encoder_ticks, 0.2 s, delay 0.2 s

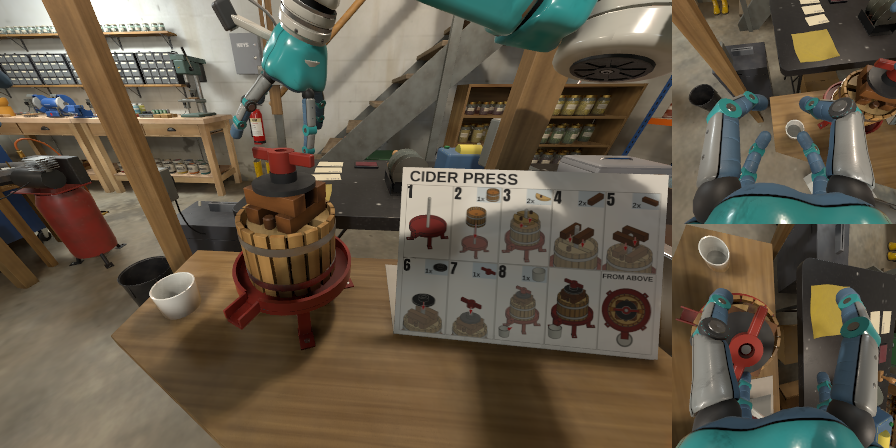R joints 74 35 -54 97 58 -82 135, 553 -59 1055, 49 25 -84, 44 -90 -1, 126, tips 0 -72 123, 73 0 123, 0 73 123, -73 0 123. L joints 48 75 -38 123 62 -52 169, 520 250 1096, 70 -39 -60, 2 -83 56, 49, tips 0 31 123, 32 0 123, 0 -31 123, -32 0 123. Torso joints 480. Base. Head -17 30. Camera 162 -28 1099, 83 -25 -50, -29 -96 0
2887,2447,1434,3156,2709,1119,3585,126,0,-72,123,73,0,123,0,73,123,-73,0,123,2597,2903,1621,3451,2758,1451,3971,49,0,31,123,32,0,123,0,-31,123,-32,0,123,480,0,0,2048,1854,2390

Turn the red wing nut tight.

2912,2406,1406,3191,2656,1031,3784,126,0,-73,122,73,0,123,0,73,123,-75,0,123,2595,2906,1622,3451,2759,1453,3970,48,0,31,123,32,0,123,0,-32,123,-32,0,123,480,0,0,2048,1855,2390
